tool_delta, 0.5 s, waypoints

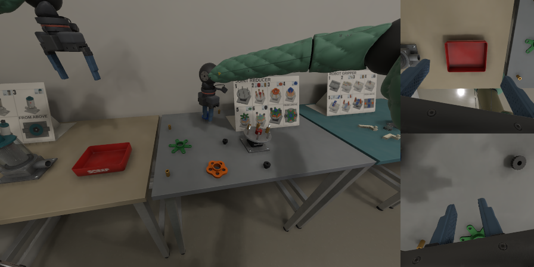R 39 335 613, 0 100 0, 58 -1 -82, 34. L -418 108 494, -1 100 0, 100 1 -8, 110. Base. Camera 450, 0 58 81, 100 0 0

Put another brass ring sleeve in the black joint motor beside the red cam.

R378355534500500500500 L500500500500500500500 B500500500
